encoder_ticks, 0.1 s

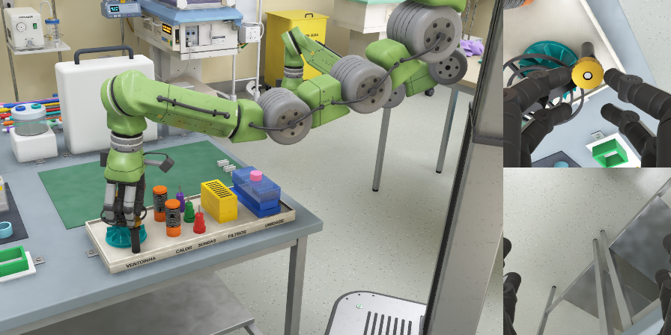R joints 0 -26 72 71 109 161 20, 443 -194 68, 0 0 -100, 1 100 0, 126, tips 18 -74 147, 18 74 147, -18 74 147, -18 -74 147. L joints 36 51 7 50 135 130 23, 588 552 104, 9 3 -100, -27 96 0, 27, tips 18 22 146, 18 -22 147, -18 -22 146, -18 21 146. Torso joints 652. Base. Camera 67 1344 650, 28 -86 -43, -95 -32 3
2043,1755,2865,2857,3286,3876,2272,126,18,-74,147,18,74,147,-18,74,147,-18,-74,147,2454,2633,2130,2616,3581,3526,2314,27,18,22,146,18,-22,147,-18,-22,146,-18,21,146,652,0,0,2048

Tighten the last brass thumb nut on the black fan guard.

2043,1755,2865,2856,3286,3876,2272,126,18,-74,147,18,74,147,-18,74,147,-18,-74,147,2451,2645,2107,2628,3551,3527,2622,27,18,22,146,18,-22,146,-18,-22,146,-18,21,146,652,0,0,2048
